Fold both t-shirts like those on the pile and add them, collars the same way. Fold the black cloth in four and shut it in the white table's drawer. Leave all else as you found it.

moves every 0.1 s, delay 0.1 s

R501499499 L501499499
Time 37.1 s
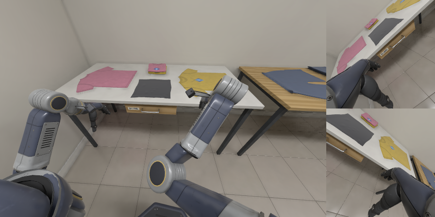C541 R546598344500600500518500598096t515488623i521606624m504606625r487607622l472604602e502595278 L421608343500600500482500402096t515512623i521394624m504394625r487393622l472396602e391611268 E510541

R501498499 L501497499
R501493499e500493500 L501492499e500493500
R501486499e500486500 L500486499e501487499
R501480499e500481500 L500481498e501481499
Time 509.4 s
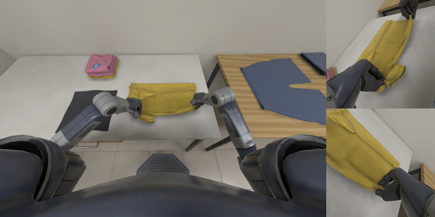C560 R548648334500599487480512597000t516539625i521554626m505553626r488547621l472549610e588626252 L463640319498599488457489411000t513456624i521448626m504450625r487453622l472451609e392611255 E500560

R500490509495501499500 L501480523495498501500
R501491510495501500500 L501482525495498500500
R501492510495501500500 L500485526496497500500
R500493510495501500500 L500487526496497501500e504482530
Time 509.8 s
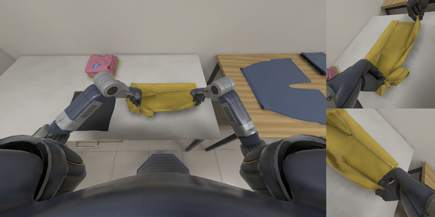C560 R548644339501598478481522596000t516539625i521554626m505553626r488547621l472549610e593620265 L463631331498598479461480410000t513455624i521448626m504453623r487453622l472451609e394605275 E500560

R500494510496501500500 L500489527495497501500
R501496511496501500500 L500492528495497501500
R501497511495501500500 L500495528496498500500
R501498511495501499500 L500497528496498500500
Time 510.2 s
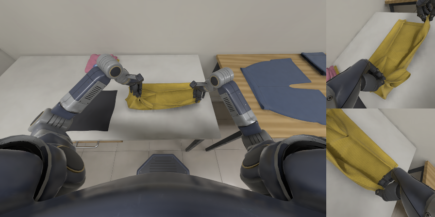C560 R549642343500596472483528595000t515539625i521554626m505553625r488547621l472549610e594616272 L463628341498596472464474410000t514455624i521448626m504453623r487453622l472451609e397599284 E500560

R500499511495501499500 L500500528495497501500
R500500511495501500500 L500502527495497501500
R500502510495501500500 L500505526496498501500e513488519
R501503509495501500500 L500508526496498501500e513489517
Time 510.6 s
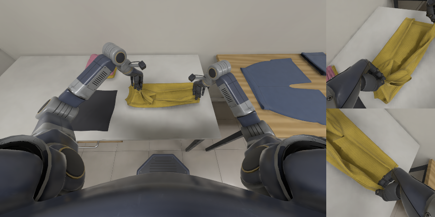C560 R549642348501593464484536592000t515539625i521554626m505553625r488547621l472549610e593612280 L463628353498594465468466412000t514455624i521448626m504453623r487453622l472451609e402594293 E500560

R501504509495501500500m500488495 L500510525496497500500e516492516
R501506509496501499500 L500512523496497500500
R500506508496501499500 L499514521496497501500
R500507507495501500500 L499516519495497501500
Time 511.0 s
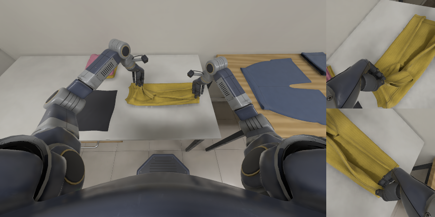C560 R549644352501590457486542589000t515539625i521554626m504553626r488547621l472549610e591609285 L463633364499591458471459413000t514455624i521448626m504453623r487453622l472451609e409590301 E500560

R500508506495501500500 L500518517495498501500
R500509506495501500500 L500520516496498501500
R500510505495501499500 L500521513496497501500
R500510504495501499500 L500521511496497501500
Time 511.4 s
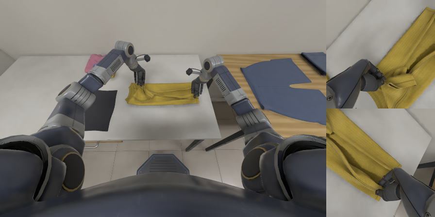C560 R549648355500586450487550586000t515539625i521554626m504553626r488547621l472549610e589606290 L463641372499587450475452416000t514455624i521448626m504453623r487453622l472451609e418588306 E500560

R500507502 L500517507497498500500
R500503500499500500500
L500501499
hold
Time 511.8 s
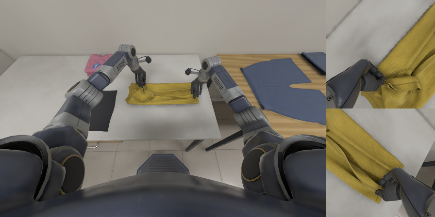C560 R549651356500584446488554584000t515539625i521554626m504553626r488547621l472549610e587606292 L463647374501585447477448418000t514454624i522448626m504453623r487453622l472451609e424588309 E500560

R500499499
hold
hold
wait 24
R500498499501500500500 L500498499501500500500
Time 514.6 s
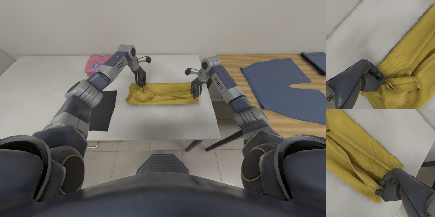C560 R549651356501584446488553584000t515539625i521554626m504553626r488547621l472549610e587606292 L463647375501585447477449417000t514454624i522448626m504453623r487453622l472451609e424588309 E500560

R500497500503500500500t503530485i499486493m500493495r499504501l500504500 L500497499502500500500t505476488i498516493m500501499r500496501l500496501
R500496500504500500500t501509495i500500498m500504498r499511501l499510501 L500498498503500500500t502498497i499500498m500489502r500489501l499489501
R500496499504500500500t500490499i500512500m500511500r499520500l500520500 L501498498504500500500t501517501i499488500m499483503r500481500l499482501
R500497499503500500500t500484500i501514500m501513500l500516500 L500497499503500500500t502521501i500484499m499481501r500486500l500483500
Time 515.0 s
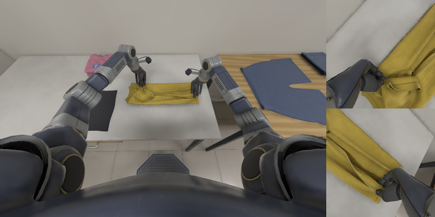C560 R549650356500587450488550586002t515540624i521556625m504557625r487554622l471556610e587606291 L463647375500587450477451416000t513455623i521446626m504448624r487446622l471444610e423589308 E500560

R500497500503500500500t500481501i500514500m501513500r501510499l501509499 L500497500504500500500t502523501i500484499m500487500r501492499l501489499
R500498504506500500500t500491500i500506500m500506500r501505500l501505499 L501499504506500500500t500510500i500492499r500494500l501494499
R499499508508500500500t500498500i500501500 L502500508508500500500t500502500i500498500l501497499e497500499
R499500509509500500500 L501500511510500500500r500497500
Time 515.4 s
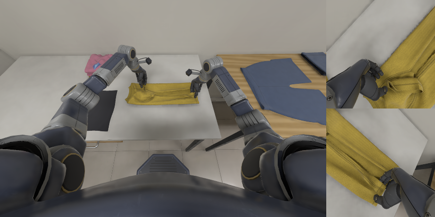C560 R549649359500591458488542590032t515523624i521570625m504569625r487569622l472570609e588608289 L464646377500591458477459411031t515477624i521430625m504431625r487432622l472429609e420590306 E500560

R500499509510500500500t500501500i500499500l500501500e503501496 L501500511511500500500
R500499510509500500500 L502501510510500500500i500501500
R500500510509500500500 L502500511510500500500
R500501509509500500500 L501500511510500500500
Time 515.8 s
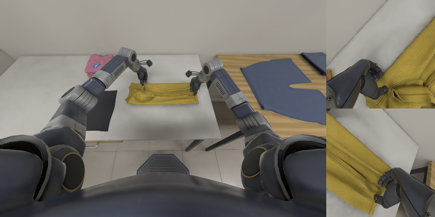C560 R549649363500595469488531594030t515524624i521569625m504569625r487570622l473571609e589608287 L464647383500596471477472407029t515476624i521431625m504431625r488431622l472428609e418591305 E500560

R500500509510500500500 L501500511510500500500
R500499510510500500500 L502500511511500500500
R499498509509500500500 L501499510510500500500
R497492506508501500500 L497493506508501500500
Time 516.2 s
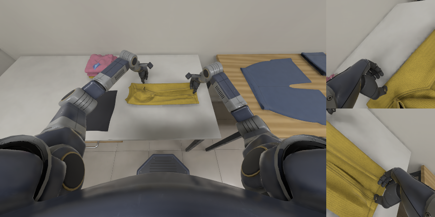C560 R549650369500599483488517598030t515524624i521569625m504569625r487570622l472571609e589611284 L465647389500599486477487404029t515476624i521431625m504431625r488431622l472428609e417593304 E500560

R496485503507501500500 L494486501506503500500
R496481502506501500500 L492483499505505500500
R495481502506501500500 L492482500504505499500
R495481503506501500500 L493482500504504499500e490494498
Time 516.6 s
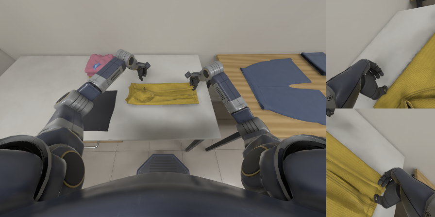C560 R547643371500600493489507599030t515524624i521569625m504569625r487570622l472571609e589612283 L462642390499600495472495404029t515476624i521431625m504431625r488431622l472428609e414594301 E500560

R494482501506500500500 L491483499504505500500
R485482490e501498502 L482484495503508500500
R475483478e498500502 L474485490501510500500
R469484472e494502503 L470486487500511500500
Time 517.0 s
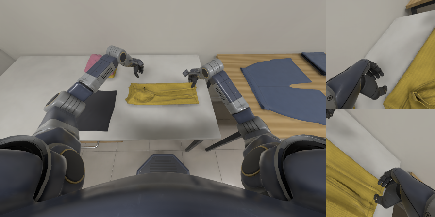C560 R542635369500600500490500599030t515524624i521569625m504569625r487570622l472571609e590611283 L456635389499600500463500407029t515476624i521431625m504431625r488431622l472428609e408592299 E500560

R469485472e493501505 L469486487500511500500
R470485473e492500507 L470486488500511499500
R472486475e491499509 L473488488499511500500
R483492484 L483492492500507500500
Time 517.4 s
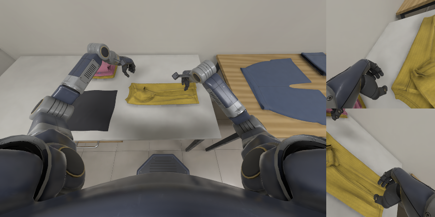C560 R529629357500600500490500599030t515524624i521569625m504569625r487570622l472571609e587612285 L443629384500600501448500415029t515476624i521431625m504431625r488431622l472428609e400592293 E500560

R495497494 L494496497500502500500
hold
hold
hold
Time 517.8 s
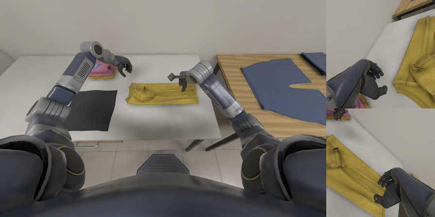C560 R526628355500600500490500599030t515524624i521569625m504569625r487570622l472571609e586612287 L440627383500600500444500417029t515476624i521431625m504431625r488431622l472428609e398591291 E500560

hold
B500503497
B499511487
L500500499 B499523472
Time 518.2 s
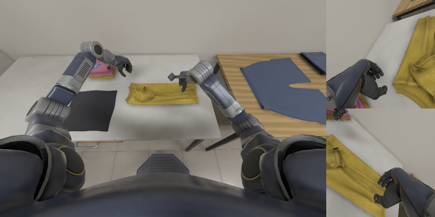C560 R526628355500600500489500599030t515524624i521569625m504569625r487570622l472571609e585612287 L440627383499600500444500417029t515476624i521431625m504431625r488431622l472428609e397591291 E500560

B499535458
B499546447
B499553438
B499558432
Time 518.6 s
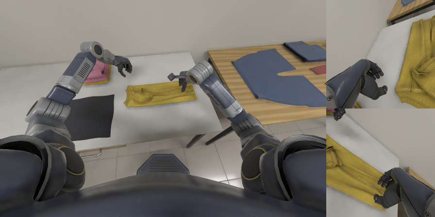C560 R526628355500600500489500599030t515524624i521569625m504569625r487570622l472571609e586612289 L440627383500600500444500417029t515476624i521431625m504431625r488431622l472428609e398591289 E500560

B499560429
B499560429
B500557432
B500551438
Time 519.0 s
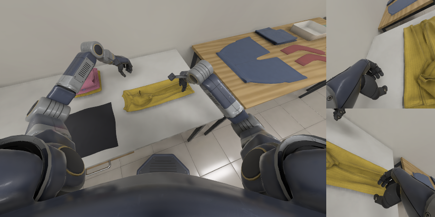C560 R526628355500600500489500599030t515524624i521569625m504569625r487570622l472571609e587612290 L440628383500600500444500417029t515476624i521431625m504431625r488431622l472428609e399591289 E500560

B499543448
B499534460
B499522473
B499510488
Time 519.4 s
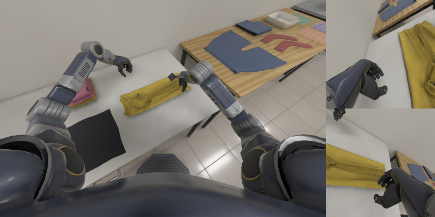C560 R527628355500600500489500599030t515524624i521569625m504569625r487570622l472571609e587612288 L441628383500600500444500417029t515476624i521431625m504431625r488431622l472428609e400591290 E500560

hold
hold
hold
hold
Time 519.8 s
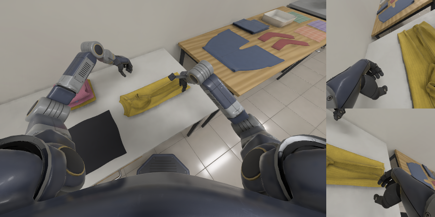C560 R526628355500600500489500599030t515524624i521569625m504569625r487570622l472571609e585612287 L440627383499600500444500417029t515476624i521431625m504431625r488431622l472428609e397591291 E500560

hold
hold
hold
hold
